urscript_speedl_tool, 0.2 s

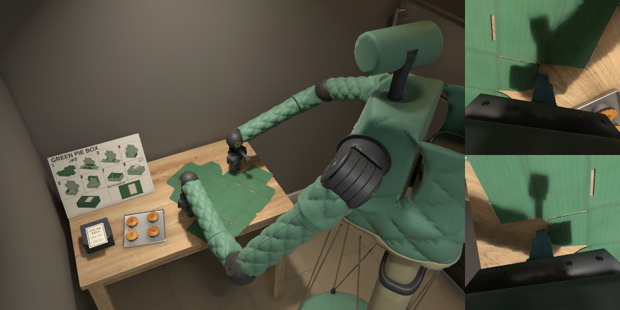R -15 1453 1546, 6 100 7, -59 9 -80, 0. L -241 1453 1239, -6 100 -7, -59 -9 -80, 0. Base. Camera 1466, -2 66 75, 100 3 0

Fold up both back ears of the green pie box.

speedl(in_tool([0.000, 0.000, 0.000, 0.00, 0.00, 0.00]), a=5) # right
rq_move(255) # right
speedl(in_tool([-0.003, -0.005, 0.001, 0.00, 0.00, 0.00]), a=5) # left
rq_move(253) # left
set_base([0.000, 0.000, 0.00])
